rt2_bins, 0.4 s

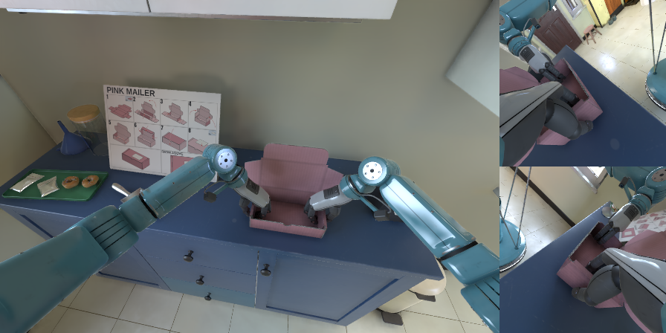R 517 -131 818, 0 -9 -100, -1 100 -9, 8, tips 15 34 124, 20 58 124, 4 58 124. L 501 67 818, 0 8 -100, 0 100 8, 8, tips 15 -36 123, 21 -58 124, 5 -59 124. Base. Head 10 44. Camera 151 14 1361, 71 13 -69, 18 -98 0

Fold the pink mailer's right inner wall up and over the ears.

0 128 128 128 128 128 128 151 128 117 129 129 144 128 128 137 129 128 128 128 128 128 128 150 128 140 129 128 113 129 128 119 129 128 128 128 128 128
